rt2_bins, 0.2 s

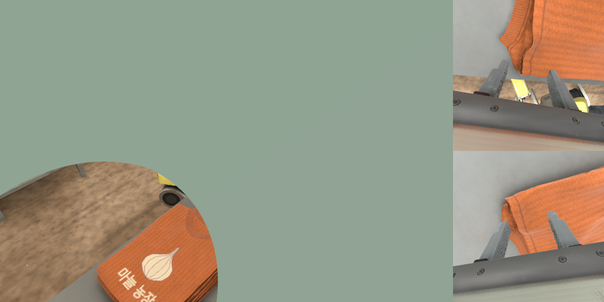R 465 -92 69, -14 -16 -98, -55 -81 21, 60. L 296 34 68, -10 -16 -98, -56 -81 19, 60. Base. Camera 311 -1092 750, -14 82 -56, 99 12 -8

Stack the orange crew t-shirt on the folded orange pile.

0 136 135 123 125 127 128 117 126 127 126 126 129 128 115 128 128 128
